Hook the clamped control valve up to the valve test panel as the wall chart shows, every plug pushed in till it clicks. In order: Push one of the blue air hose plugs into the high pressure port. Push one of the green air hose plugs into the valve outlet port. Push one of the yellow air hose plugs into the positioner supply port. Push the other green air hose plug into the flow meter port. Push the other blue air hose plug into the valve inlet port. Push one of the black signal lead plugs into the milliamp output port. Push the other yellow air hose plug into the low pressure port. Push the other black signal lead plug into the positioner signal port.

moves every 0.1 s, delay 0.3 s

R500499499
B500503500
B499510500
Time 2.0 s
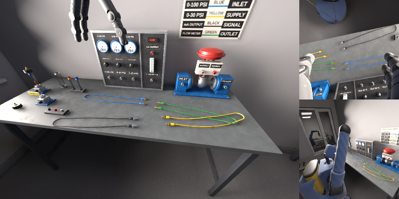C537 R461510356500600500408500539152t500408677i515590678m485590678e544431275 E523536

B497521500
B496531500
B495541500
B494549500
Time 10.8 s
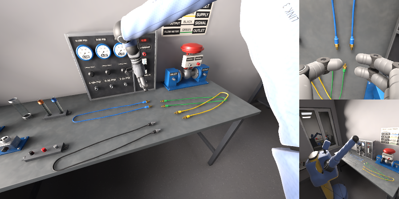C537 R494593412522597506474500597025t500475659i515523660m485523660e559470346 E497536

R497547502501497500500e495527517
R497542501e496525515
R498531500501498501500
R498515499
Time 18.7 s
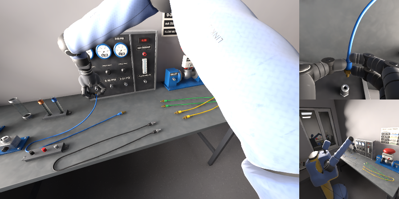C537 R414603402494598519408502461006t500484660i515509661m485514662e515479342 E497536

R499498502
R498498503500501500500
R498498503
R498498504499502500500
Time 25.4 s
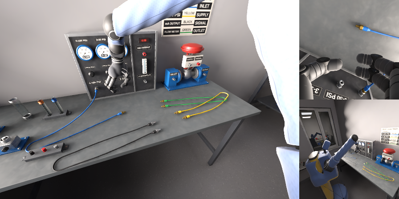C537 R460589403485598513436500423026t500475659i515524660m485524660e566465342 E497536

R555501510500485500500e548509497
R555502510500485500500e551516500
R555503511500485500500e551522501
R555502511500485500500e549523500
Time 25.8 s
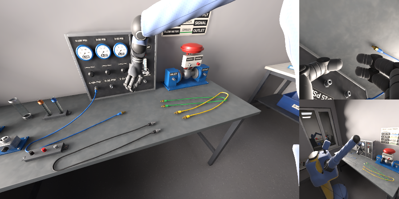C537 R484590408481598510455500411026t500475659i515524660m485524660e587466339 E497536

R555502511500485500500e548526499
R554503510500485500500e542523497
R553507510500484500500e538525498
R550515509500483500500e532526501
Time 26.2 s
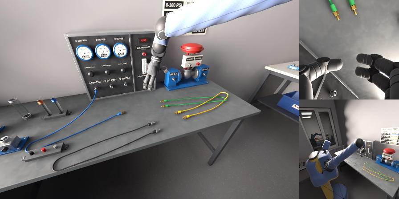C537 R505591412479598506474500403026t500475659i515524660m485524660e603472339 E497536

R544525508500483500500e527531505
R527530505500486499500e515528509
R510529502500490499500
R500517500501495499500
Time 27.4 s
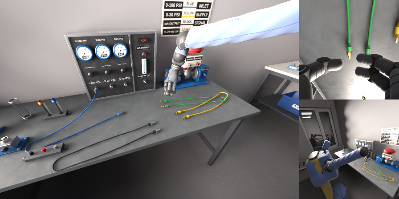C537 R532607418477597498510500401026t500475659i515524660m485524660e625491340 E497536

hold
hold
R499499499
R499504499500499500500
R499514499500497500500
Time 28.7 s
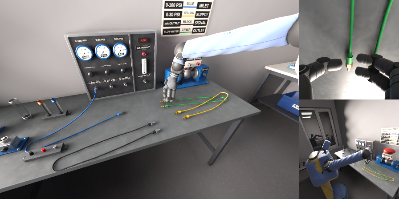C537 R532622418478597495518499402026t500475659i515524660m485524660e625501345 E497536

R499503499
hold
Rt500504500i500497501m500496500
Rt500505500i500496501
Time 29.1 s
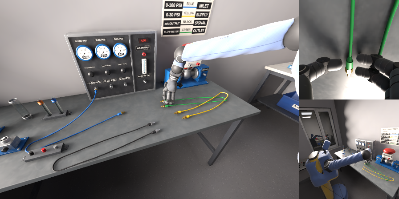C537 R531626418478597496518500402026t500475659i515523659m485524660e625504347 E497536

R500501499m500495500
Rt500503500i500496501m500495500
Rt500503500i500496501m500495500
R499500500t500503500m500495500
Rt500503500i500497502m500495501
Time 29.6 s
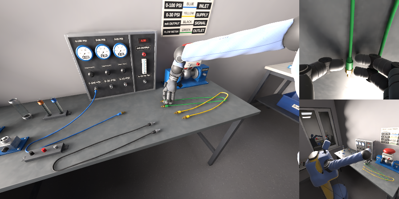C537 R532626418478597496518500402017t500480659i515519659m485519660e625504347 E497536

Rt500504500i500497502m500495501
R499500499t500499500i500497502m500501500
Rt500500499i500501501m500499499
Rt500508495i500495498m500492496
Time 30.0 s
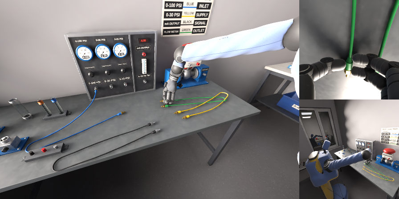C537 R532626418478597496518500402010t500482659i515515659m485514661e625504347 E497536

Rt500516490i500489494m500485492
Rt500521487i500485492m500481490
Rm500482489
hold
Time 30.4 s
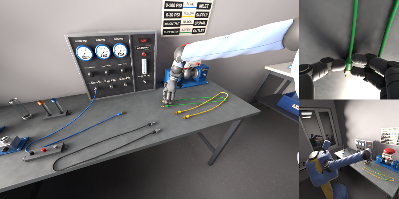C537 R532626418478597496518500402008t500483658i515513659m485514660e625504347 E497536

Rt500521486i500485492m500481489
hold
R499497499
R500484499500503499500
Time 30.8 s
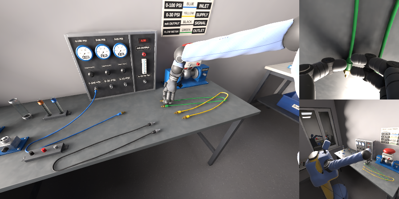C537 R532626418478597496518500402006t500484659i515512658m485513660e625504347 E497536

R502468499500507500500t500520487i500486493m500481490
R513458502500512500500t500517489i500488494m500484491
R525458505500515500500t500516490i500489495m500485492e516486483
R538468510500516499500t500517489i500488494m500484491
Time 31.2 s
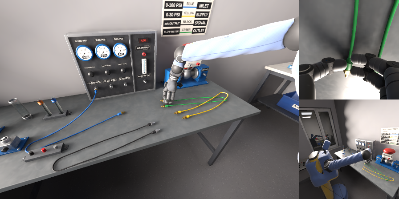C537 R532622418478597496515500401006t500484659i515512659m485514661e626502345 E497536

R545481513500516499500
R550491515500515499500t500516490i500489494m500485492
R551494515500514499500e521504486
R551494514500514499500e519504487
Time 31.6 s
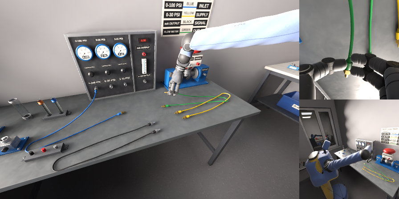C537 R544607422478597502493500400006t500484659i515512659m485513661e636498337 E497536

R550494514500515499500e518505488
R550495513500514499500e516506489
R551495514500514498500e514506490
R551495514500514498500t500517489i500488494m500484491e513507492
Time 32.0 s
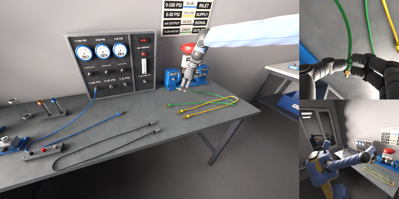C537 R566605429479598506472500404006t500484659i515512659m485513661e644499331 E497536

R551495514501515499500e511505493
R551495514501515499500
R551495514500514498500t500516490i500489494
R550495514500514498500t500518488i500487493m500483490
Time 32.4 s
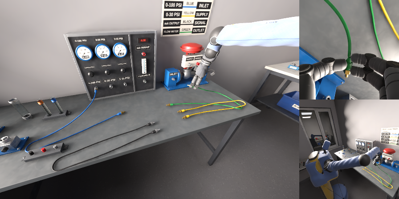C537 R588604435481598510453500412006t500484659i515512659m485513661e651501326 E497536

R550495515500515499500t500517489i500488494m500484491
R551495514500515499500t500519488i500486493m500482490e502505501
R550495516500515498500t500521486i500485492m500481489e497504505
R545497522501516498500t500522485i500484491m500480488e490506514
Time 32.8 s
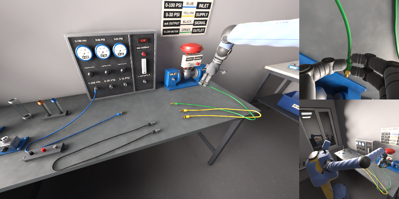C537 R608602441484598513437500422006t500484659i515512659m485513661e653503324 E497536

R538500530500517498500
R523504540500516499500
R507508546501515499500
R496509541501512498500
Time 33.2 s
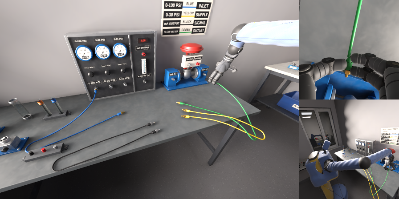C537 R631601451489598516419501441006t500484660i515512659m485513661e650505328 E497536

R491506531501508498500
R492501516501504499500
Rt500521486
Rt500519488i500486493m500482490
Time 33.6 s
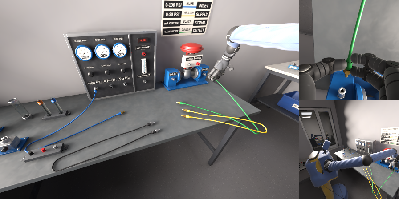C537 R635605468493598517409501458006t500484660i515512659m485513661e635511342 E497536

R498499499501500499500t500517489i500489494m500484491
hold
Ri500488494
hold
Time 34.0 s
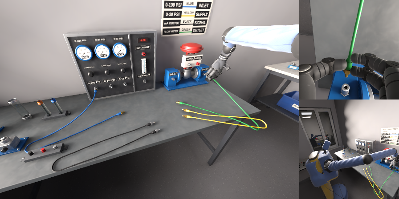C537 R634605471493598518408501460006t500484660i515512660m485513662e634511343 E497536

R498497500
R498497502501500500500
R497498503
R497498503501501501500
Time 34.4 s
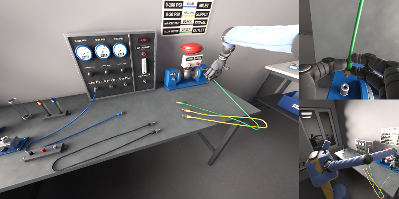C537 R634606471494598519408502460006t500484660i515512660m485513662e634511343 E497536

R496498503
R497498503501500500500
R496497504502500500500
R496497504
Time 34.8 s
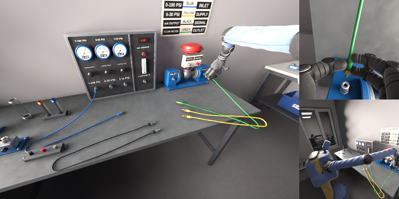C537 R633605473494598520408502461006t500484660i515512660m485513662e634512344 E497536

R497498503
R496498503501500501500e494512508
R497497503e496513506
R498497503501501500500
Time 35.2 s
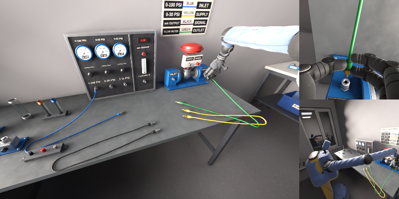C537 R632605475493597521408502461006t500484660i515512660m485513662e633512345 E497536

R497498503
R496498504501500500500
R497498504
R498498504
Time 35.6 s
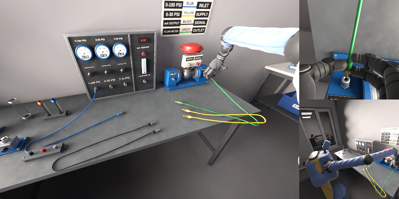C537 R631605477492597522408502461006t500484660i515512660m485513662e632515346 E497536

R498498504
R497497504
R496497504t500519488i500486492m500482490
R496497505t500521486i500485491m500481488
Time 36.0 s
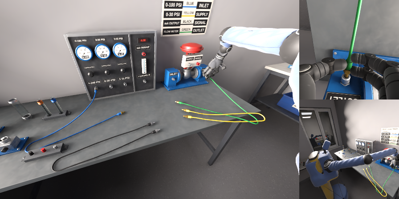C537 R630605480492597523408502461006t500484660i515512660m485513662e629516348 E497536

R497497505t500523484i500483490m500479487
R496497506
R496498507
R495498507
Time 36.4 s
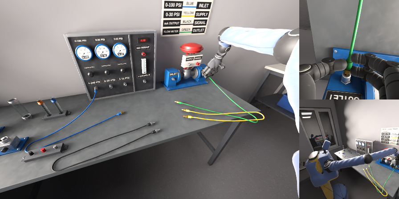C537 R630605481492597523408502461006t500484660i515512660m485513662e627516350 E497536

R495498506
R495498507
R499499499
R498498498
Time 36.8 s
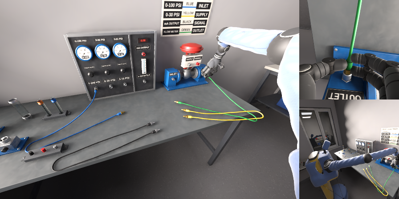C537 R629605483492597523408502461005t500485660i515512660m485514662e623517352 E497536

hold
hold
hold
hold
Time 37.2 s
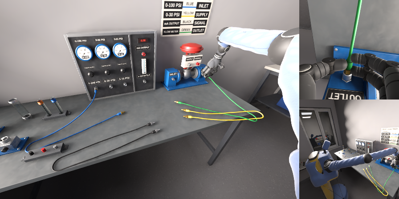C537 R630605483492597523408502462005t500485660i515512660m485513662e625517351 E497536

hold
R496498499t500519486i500486492m500482488
R497498498t500507493i500497497m500494494
Rt500495498i500508500m500506497
Rt500491500i500511500m500510498
Rt500490501i500512501m500511499
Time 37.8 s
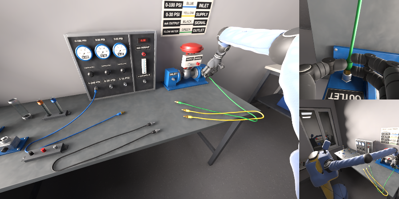C537 R630605483492597523408502462006t500485660i515512660m485513662e625517351 E497536

Rt500493501i500507501m500507501
R499498497t500498500
Ri500500501
R501492492
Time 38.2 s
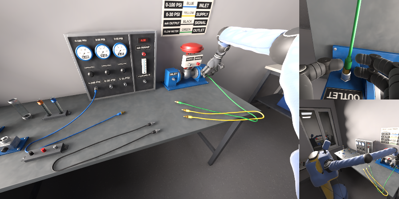C537 R629605483492597523408502461026t500475659i515524660m485523660e625517351 E497536

R504480483i500499500m500499500
R507470471500498500500
R510467460500495500500
R505473454499492500500
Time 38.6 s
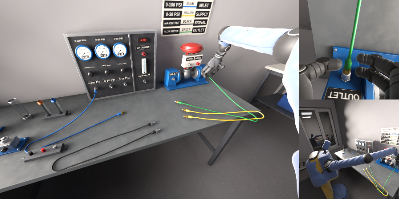C537 R630603481492597523408502461027t500475659i515524661m485524660e627516349 E497536

R492482450499489500500
R478491452499487501500e532492468
R469496454498487501500
R464498456498487501500
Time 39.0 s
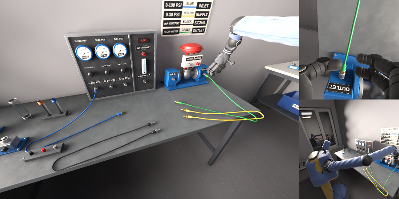C537 R632592465491597523411503454026t500475659i515523660m485523660e643507336 E497536

R462499457498487500500
R461500458498488501500
R460500459499488501500e512501487
R461501459499487501500e510500488
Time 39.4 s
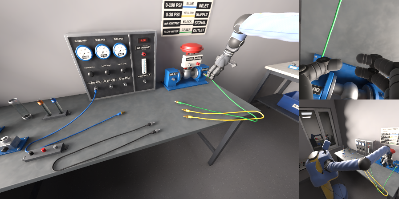C537 R618591443487597520423503437026t500475659i515523660m485523660e658504319 E497536

R460500459498487501500e508500490
R460500459498487501500
R460500459498487501500
R460501459498488500500
